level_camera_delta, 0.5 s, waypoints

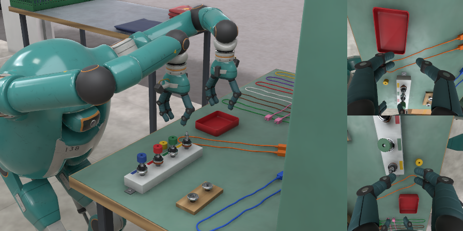R 8 583 1225, 0 100 0, -77 0 64, 38, tips 0 -28 145, 12 27 146, -12 27 146. L 159 584 1343, 0 100 0, 76 0 -65, 46, tips 0 32 146, 12 -31 147, -12 -31 147. Base. Camera 704, 0 42 91, 100 0 0

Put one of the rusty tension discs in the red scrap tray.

R535546472500500500500t500500500i500500500m500499500 L500500500500500500499t500499500i500500500m500500500 B500500500
